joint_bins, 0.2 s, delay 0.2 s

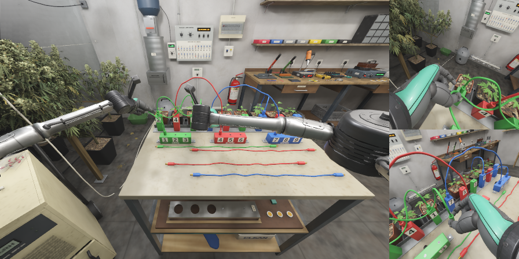R joints 97 24 -96 94 -148 83 -29, 651 -29 145, 63 37 -69, 53 -85 2, 2, tips 14 35 124, 16 59 125, 6 45 62, -10 43 56, -22 42 50. L joints 89 46 -83 78 46 -44 110, 743 219 149, 50 -54 -67, -73 -69 1, 13, tips 15 -27 124, 15 -66 125, 6 -44 73, -10 -40 66, -21 -39 60. Torso joints 243. Base. Head 0 28. Camera 148 -1 451, 81 0 -58, 0 -100 0

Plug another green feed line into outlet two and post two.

127 115 128 123 128 134 132 0 128 128 128 128 128 128 128 128 128 128 128 128 128 128 128 127 153 132 166 128 114 130 34 128 128 128 128 128 128 128 128 128 128 128 128 128 128 128 128 128 128 128 128 128
